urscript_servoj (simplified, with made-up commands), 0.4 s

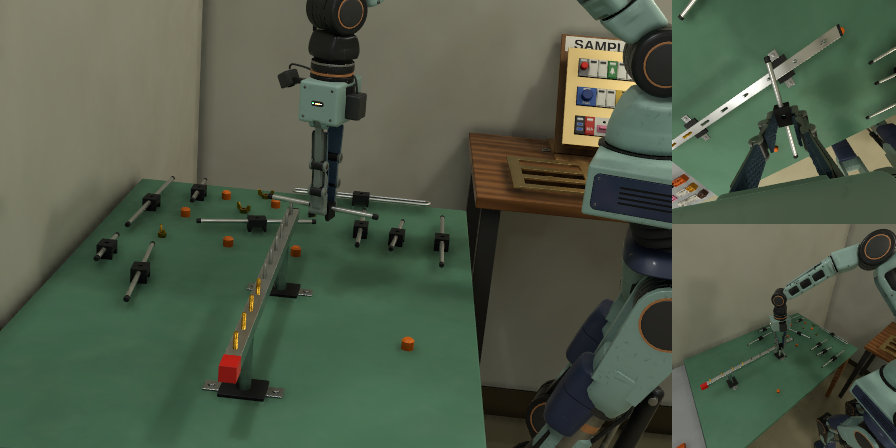R joints -14 43 33 91 -28 54 59, 462 325 174, 0 -1 -100, -4 -100 1, 25. Torso joints 399. Base. Camera -44 1745 658, 30 -89 -33, -94 -35 8
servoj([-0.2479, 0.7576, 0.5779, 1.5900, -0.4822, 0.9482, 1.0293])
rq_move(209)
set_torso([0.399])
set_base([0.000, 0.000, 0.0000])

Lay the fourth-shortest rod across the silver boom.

servoj([-0.3360, 0.9276, 0.6145, 1.2803, -0.5464, 1.0944, 0.7504])
rq_move(253)
